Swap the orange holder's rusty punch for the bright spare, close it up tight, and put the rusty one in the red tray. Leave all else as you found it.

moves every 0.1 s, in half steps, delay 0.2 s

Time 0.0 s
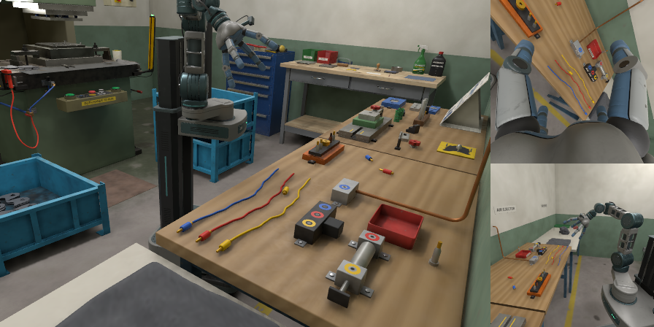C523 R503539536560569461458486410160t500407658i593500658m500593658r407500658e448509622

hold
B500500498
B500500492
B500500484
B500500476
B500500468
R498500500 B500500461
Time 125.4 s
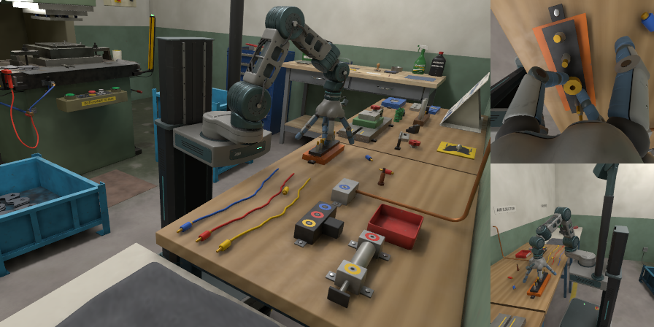C523 R581609568500600500491500400027t500477657i600500655m500524656r391500650e527506539

R500498500502450500500t500488500i511500493m500511500r493500495
R500500500500410500500i517500489m500509501r489500492
R500500498500388500500t500493501i517500488
R500500500500384500500i513500491r491500492
R500498500500384500500i508500493
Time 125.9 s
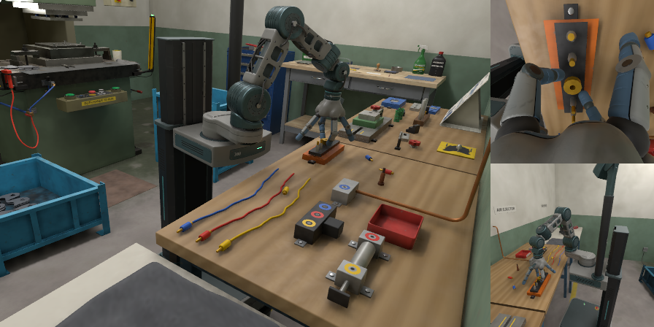C523 R581609568500600500534500406049t500466657i612500648m500534657r384500645e527506539

R500500500500386500500t500505500i506500495m500495500r495500496
R500500500500386500500
R500500500500384500500t500503500m500498500
R500500500500384500500t500507497i499500500m500490496r501500500
R500500500500392500500t500505500i501500499m500495500r500500499
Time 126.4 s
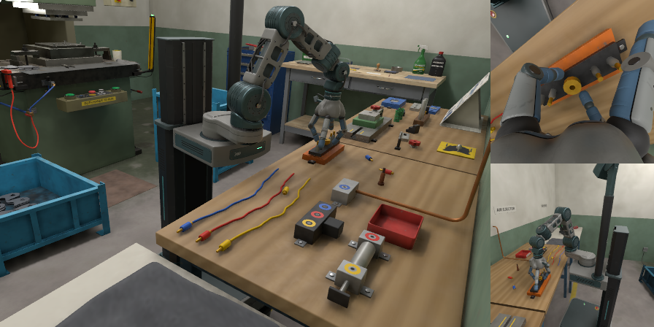C523 R581609568500600500598500483043t500469658i623500639m500531657r376500639e527506539

R500500500500434500500
Rt500502502i501500499m500499502
R500500500498500500500t500504501m500497501r499500500
R500500500500514500500t500512495i497500503m500483493r500500501
R500500500500552500500t500521488i494500505m500468481r503500503
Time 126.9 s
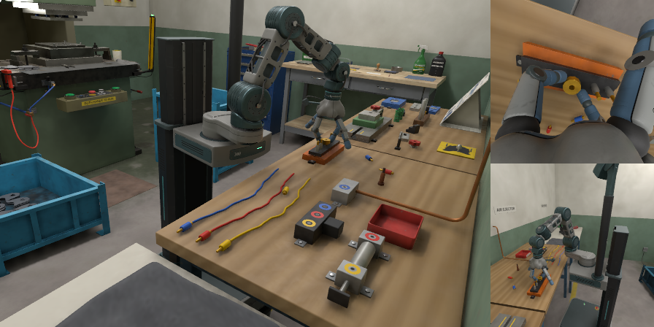C523 R581609568500600501591500542033t500474658i624500638m500526657r377500638e527506539

R500500498500590500500t500521488i493500506m500468481r507500506
R500498498500610500500t500515492i493500505m500475486
R500498498500616500500t500514493i493500505m500477488r507500505
R500498498500616500500i493500505m500478488r507500505e498502499
R498498499500616500500t500513494i493500505r507500505
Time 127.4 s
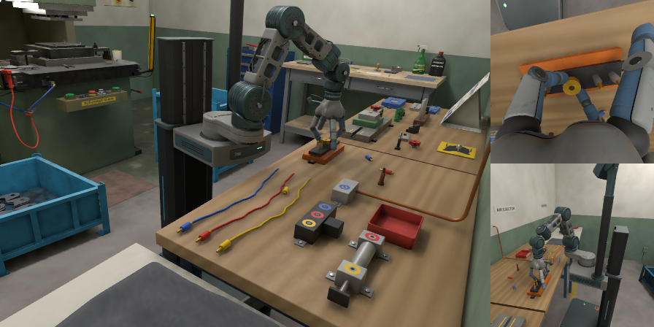C523 R581609568500600500598500479028t500477657i616500644m500523657r382500643e527506539

R498498499500616500500i493500505r507500505
R498498499500616502500i493500504r507500505
R498498500500616502500i493500504r507500504
R498498500500608500500t500510496m500483492
R496498501500566500500t500503499i501500500m500494498r499500499
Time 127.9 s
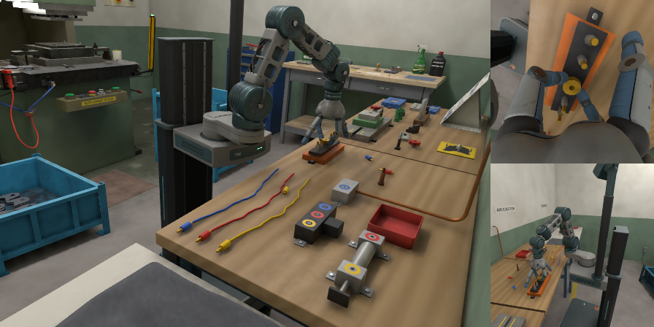C523 R581609568500600500530500405028t500477657i606500651m500524657r392500650e527506539

Rt500499500i504500498m500501500r495500497
R496498501500500500500t500497500m500503500
R498500500500486500500t500495500m500505500
R498500500500448500500t500489500i509500494m500511500r492500495
R500500500500410500500t500491500i513500491m500509500r490500492
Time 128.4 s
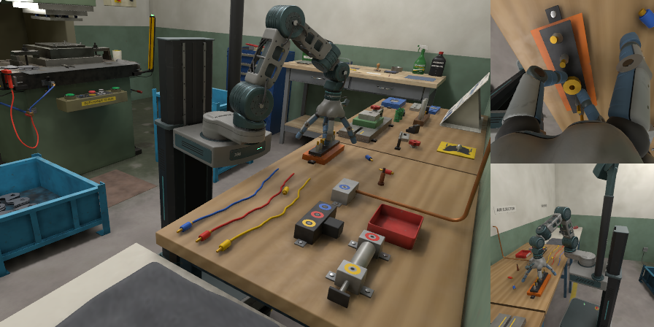C523 R581609568500600500492500400034t500474657i607500651m500526657r391500649e527505539

R500500500500388500500t500495500i513500490m500506500r489500492
R500500500500384500500i509500492r492500493
R500500500500384500500i506500495
R500500500500386500500t500504500m500495500r497500497
R500500500500386500500i502500498
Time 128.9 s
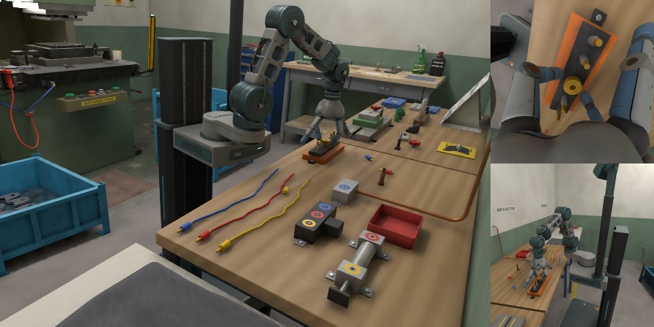C523 R581609568500600500570500428052t500465657i621500641m500536658r378500640e527506539

R500500500500384500500t500504500m500495500
R500500500500384500500t500502499m500495498e499508496
R500498500498392500500t500509497i498500502m500485494r502500502
R500498498500432500500t500502500i500500499m500495499r501500500
R500500500500474500500t500507498i498500502m500489496r503500502
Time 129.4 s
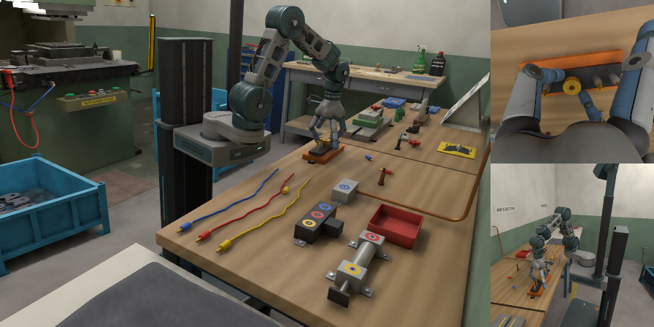C523 R581609568500600500597500524040t500470657i624500639m500529657r376500638e527507539

Rt500496502i501500499m500506503r499500499
Rm500508503
Rm500509503
Rt500493501i501500499m500510501
Rm500506500
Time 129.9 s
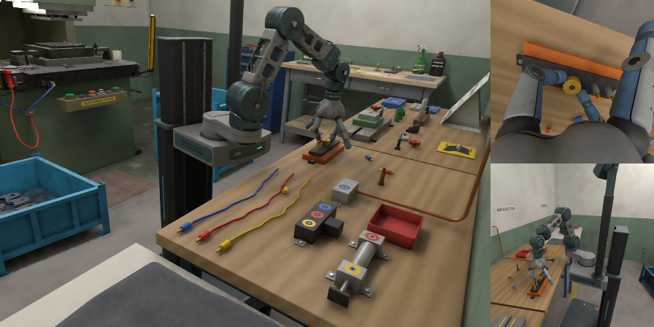C523 R581609568500600500590500544039t500471657i623500639m500529657r376500638e527507539

R500500500t500501500m500498499
Rt500503500
Rm500496500
hold
Rt500505500m500496500
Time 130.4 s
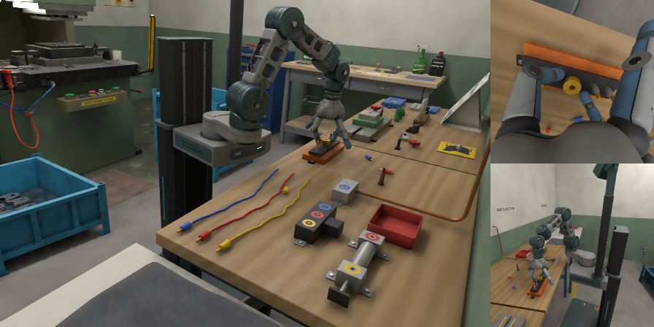C523 R581609568500600500590500543044t500469658i624500638m500532657r376500638e527507539

R500500500500504500500m500495500
Rt500506500m500495500
R500500500500504500500t500504500m500495500
R500500500500530500500t500504498m500495498
R500500500500572500500t500510496i498500502m500485494r504500504
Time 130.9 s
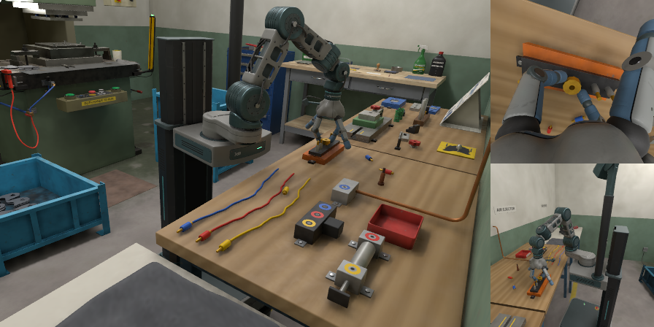C523 R581609568500600500591500541031t500475658i624500638m500526658r376500638e527507539

R500500500500602500500t500511495i493500506m500484492r507500506
R500500500500614500500t500512495i493500506m500481491
R500498500500616500500i493500506r507500505
R500498500500616500500i493500505r507500505
R500498498500616500500i493500505m500482491r507500505
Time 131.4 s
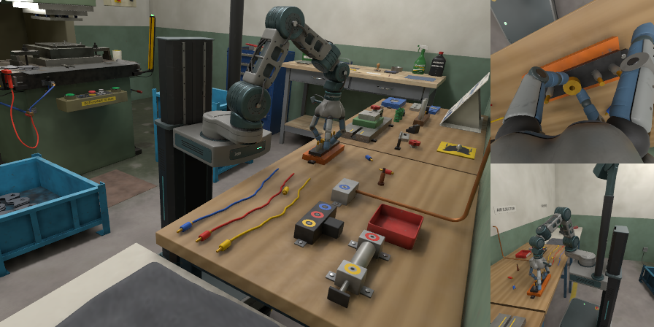C523 R581609568500600500591500458026t500478656i617500644m500523657r383500644e527506539

R500498498500616500500t500510496i493500505m500483492r507500505
R498500499500616500500i493500505r507500505
R498500499500616500500i493500504r507500504
R498498499500590500500t500505498i498500501m500491497r502500501
Rt500500499i504500497m500499500r496500497
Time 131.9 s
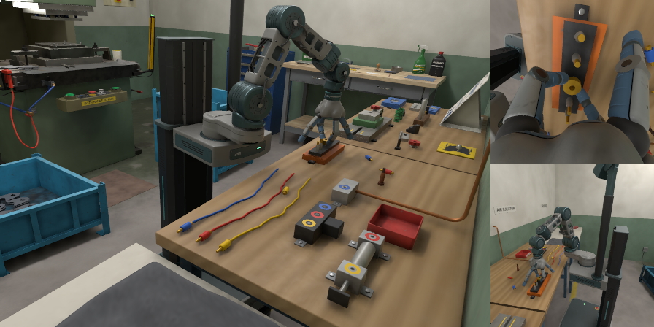C523 R581610568500600500509500400026t500478657i607500651m500523657r393500651e527506539

Rt500498500m500502500
R498500500500496500500t500496500m500504500
R498500500500470500500t500489500i505500496m500511500r495500497
R500500500500428500500t500488500i509500493r491500494
R500500500500396500500t500492500i510500492r490500493e497508497
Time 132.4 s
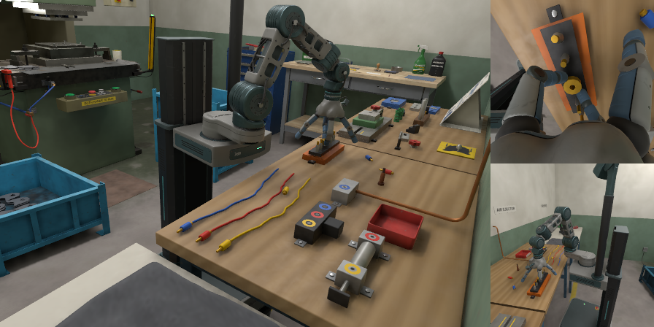C523 R581609568500600500498500400037t500472657i611500648m500528657r389500648e527505539

R500500500500386500500i508500494r491500493
R500500500500384500500i506500495r494500495
R500500500500384500500i504500497
R500500500500384500500t500504500m500495500r498500498
R500498500500386500500
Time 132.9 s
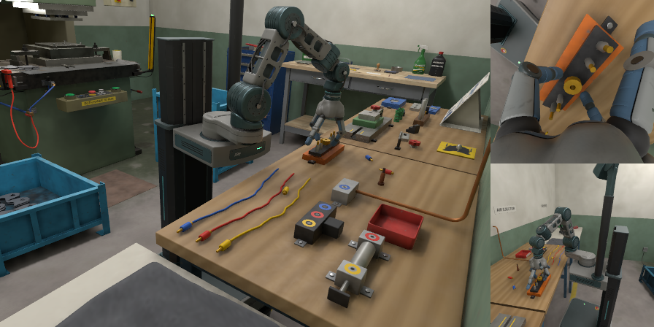C523 R581610568500600500583500444052t500464657i623500639m500535657r377500639e527506539

R500500500500386500500i501500499r499500499
R500500500500384500500t500500501m500499500
R500500500500410500500t500508497i499500501m500487495r501500501
R500500500500458500500t500504500i500500499m500496500r500500499
Rt500504501i500500499m500497501
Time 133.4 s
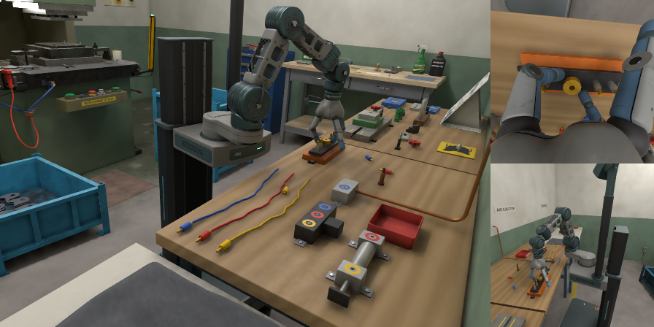C523 R581609568500600501592500538040t500469657i624500638m500529657r376500639e527506539

R500500500500504500500t500501502i501500499m500505502r499500499
R500500498500530500500t500504501
R500500500500572500500t500507497i500500501m500489496
R500500500500604500500t500517491i495500505m500471486r505500504
R500500500500614500500t500525485i493500506m500459475r507500506
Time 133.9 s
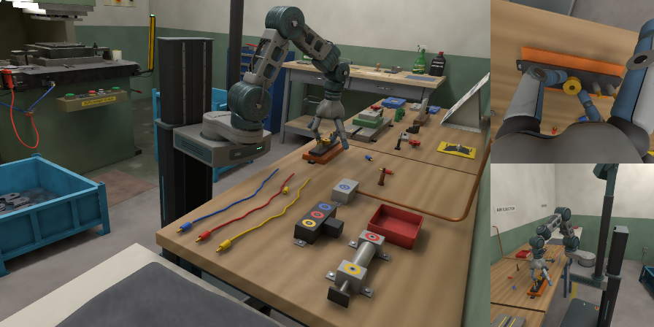C523 R581610568500600500598500519032t500476657i625500638m500527657r376500638e527506539

R500498500500616500500t500519489i493500506m500469481
R500498500500616500500t500518490i493500505m500470482r507500505
R498498500500616500500i493500505m500471483r507500505e498502499
R498498500500616500500i493500505r507500505
R498498499500616500500i493500505m500470482r507500505
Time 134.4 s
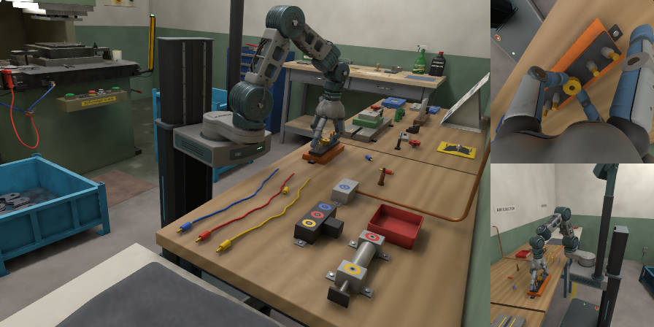C523 R581610568500600500566500425025t500478655i615500646m500523656r385500645e527506539

R498498500500614500500i493500505r507500505
R498498500500588500500t500509496i498500501m500484493r502500501
R498498500502544500500t500500501i504500497m500501500r496500497
R498498500502508501500t500498500m500502500
Rt500496500m500504500
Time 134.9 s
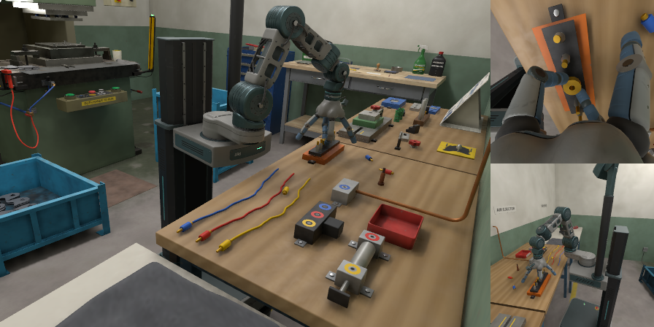C523 R581610568501600500490500400027t500478656i609500650m500524656r391500650e527506540

R500500498500470500500t500490500i505500497m500509500r495500497
R500500500500428498500t500489501i508500494m500510501r492500495
R500500500500396500500t500492501i509500493r492500494
R500500500500386500500i507500494r493500494
R500500500500384500500i505500496r495500496
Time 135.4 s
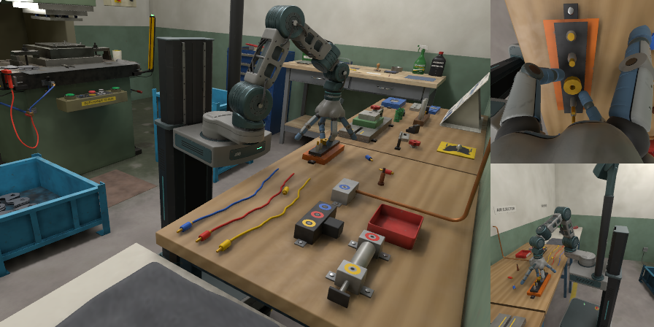C523 R581610568500600500534500406049t500466657i618500643m500534657r381500643e527506539

R500500500500384500500i503500497
R500500500500386500500t500504500i502500498m500495500r498500498
R500500500500386500500
R500500498500384500500m500495500
R500498500500384500500t500502500m500496499
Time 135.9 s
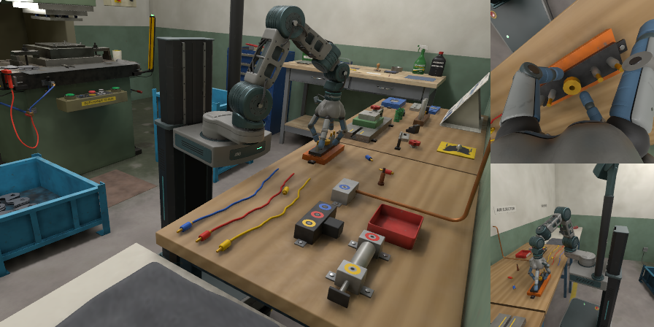C523 R581610568500600501598500482045t500468657i624500638m500532657r377500639e527506539

R500500500500410500500t500509497i497500502m500485494r502500502
R500500500500454500500t500502499i499500500m500495498r500500499
Rt500507498i497500503m500489496r502500502
Rt500496502i502500498m500507503r499500499
Rm500508503
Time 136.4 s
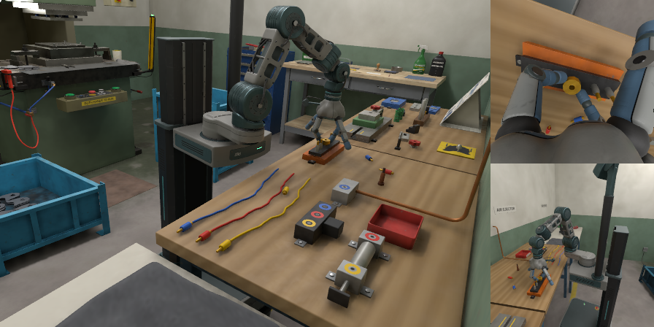C523 R581610568500600501590500544031t500474655i622500639m500524655r377500639e527506539

Rt500489502m500515503
Rt500492501m500510501r499500499
Rt500500501m500499500
Rt500504500
hold
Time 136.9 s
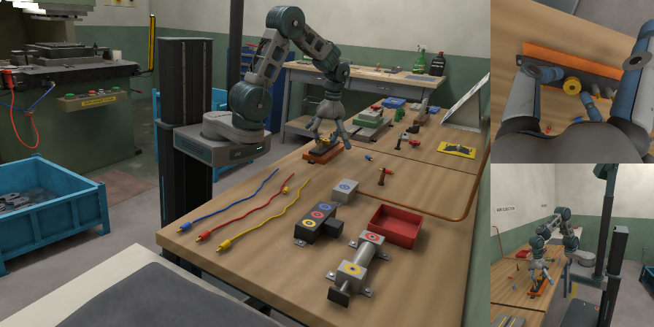C523 R581610568500600500590500543051t500465658i624500638m500536658r376500638e527506539

hold
Rt500506500m500495500
R500500500500502500500m500495500
R500500500500504500500t500505500m500495500
R500500500500506500500m500498499
R500500500500512500500t500507497i498500501m500490496r501500501
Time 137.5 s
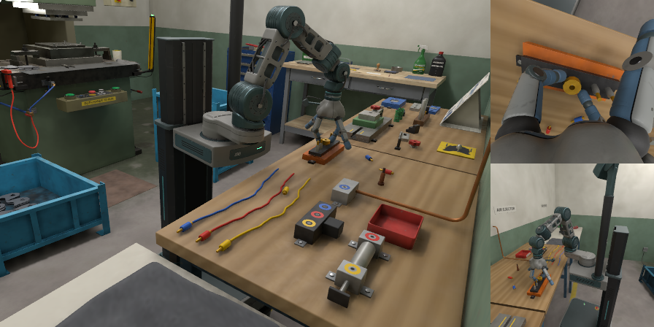C523 R581610568500600500591500542034t500474658i624500638m500527658r376500638e527506539

R500500500500548500500t500513494i495500504m500482491r504500504e495504495
R500500500500590500500t500515493i493500506m500477489r507500506
R498498500500612500500t500515493i493500505m500478489r507500506
R500498500500616500500t500515493i493500505m500477489r507500506
R500498500500616500500t500514493i493500505m500478489r507500505
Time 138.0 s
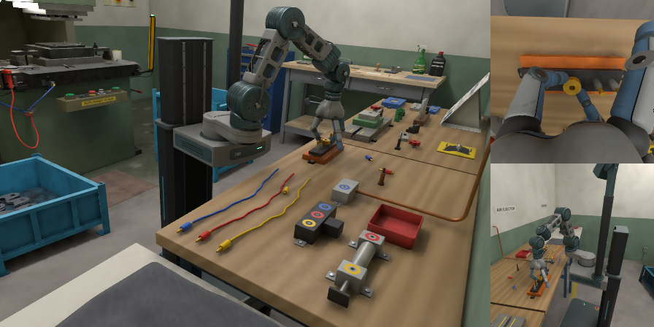C523 R581610568500600500600500499027t500478657i619500642m500523656r381500642e527506539

R500498500500616500500i493500505r507500505
R500498500500616500500i493500505m500479489
R498498500500614500500t500513494i493500504m500480490r506500504
R498498500500614500500i493500504r506500503
R498498500500608500500t500509496m500485493r503500502
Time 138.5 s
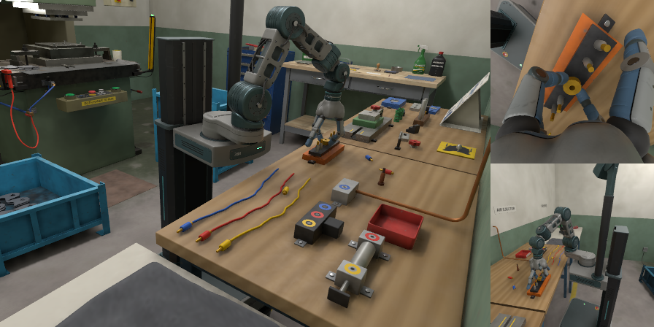C523 R581610568500600500549500413026t500478656i609500649m500523656r390500649e527506539

R498498500500568500500t500503499i501500500m500495498r498500499
Rt500499500i504500498m500501500r496500498
R498498500500498500500t500497500m500503500r497500498
R498500500500486500500t500495500m500505500
R500500500500450500500t500489500i509500494m500511500r493500495
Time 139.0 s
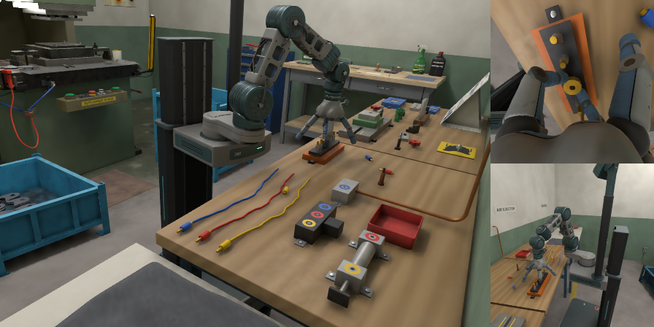C523 R581610568500600500490500400030t500476657i607500651m500525657r391500650e527505540

R500500498500410500500i512500491r491500493
R500500498500390500500i512500491m500506500r491500493e495504495
R500500500500386500500i509500493r493500494
R500500500500384500500i506500495r494500495
R500500500500384500500t500504500i504500497m500496500r495500495
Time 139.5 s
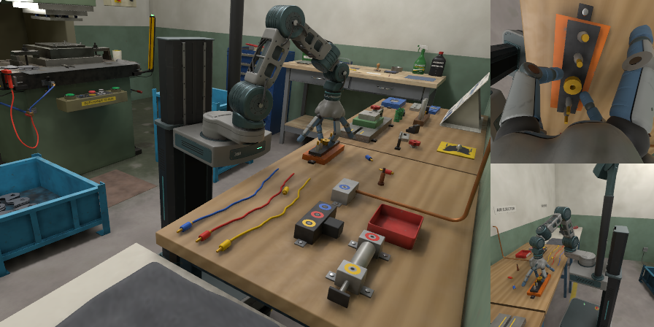C523 R581610568500600500553500415051t500465657i619500642m500535657r382500643e527506539

R500500500500384500500
R500500500500384500500m500496500
R500500500500384500500t500499500m500499500
R500500500500394500500t500506498i498500502m500490497r501500501
R500498500498434500500t500504500i499500500m500496500r500500499
